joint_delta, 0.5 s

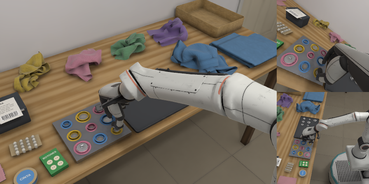R joints 4 2 112 -24 36 13, 635 -52 830, -1 0 -100, 96 -29 -1, 9, tips 29 42 163, 26 84 156, 9 62 105, -14 58 94, -30 56 85. Torso joints 283. Camera 138 383 1529, 50 -57 -65, -74 -67 2

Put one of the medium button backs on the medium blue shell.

R578522448487536499493t496507492i500499500m500500500r500500500l500500500 T501
